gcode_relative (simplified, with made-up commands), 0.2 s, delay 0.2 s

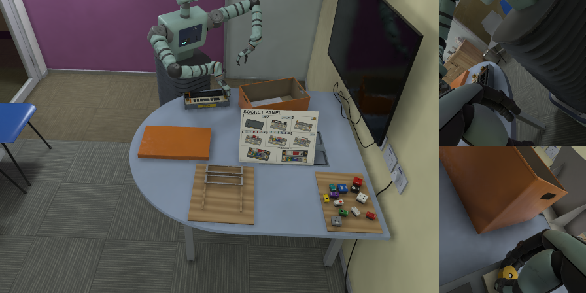R 501 16 59, 0 0 -100, 100 2 0, 15, tips 14 25 104, 20 50 105, 5 55 105. L 320 299 131, 0 0 -100, 17 99 0, 37, tips 13 -14 104, 20 -64 106, 5 -64 105. Base. Camera 2024 -1199 1419, -58 45 -68, 60 80 2

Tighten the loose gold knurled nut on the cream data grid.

T1 G91 G1 X-0.2 Y-0.1 Z0.7 A0.1 B0.1 C-11.2 S0.0
T1 M100 (thumb) 0.1 5.5 -5.5
T1 M100 (index) -0.4 -2.7 -2.5
T1 M100 (middle) -0.1 -3.9 -3.0
T2 G91 G1 X0.0 Y0.0 Z0.0 A0.0 B0.0 C0.0 S37.7
